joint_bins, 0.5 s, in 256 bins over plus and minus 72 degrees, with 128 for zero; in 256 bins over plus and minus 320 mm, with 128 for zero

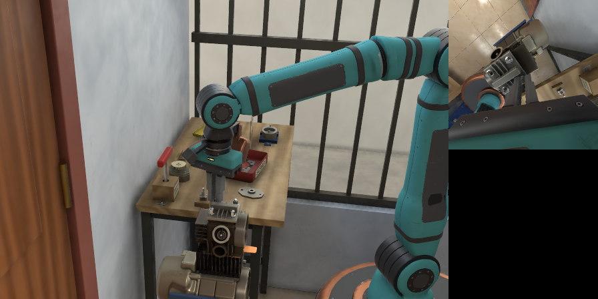R joints -13 -3 108 0 75 133, 603 125 119, 0 0 -100, 87 -50 0, 9. Base. Camera 590 1138 712, 0 -91 -42, -100 -1 3

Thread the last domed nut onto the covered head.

128 128 128 128 128 128 56 128 128 128
